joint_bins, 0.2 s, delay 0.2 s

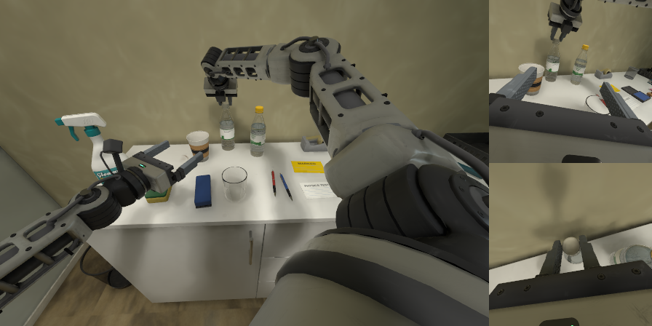R joints 114 46 -124 57 -105 64 65, 632 -524 222, 43 -52 -74, -76 -64 0, 30. L joints 68 8 -83 82 -29 2 -84, 482 -229 194, 26 -97 0, -97 -26 -1, 110. Torso joints 408. Camera 99 -63 445, 54 -58 -61, -73 -68 0

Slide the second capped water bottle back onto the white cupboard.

128 128 128 127 129 129 126 163 128 128 128 129 128 128 128 255 128
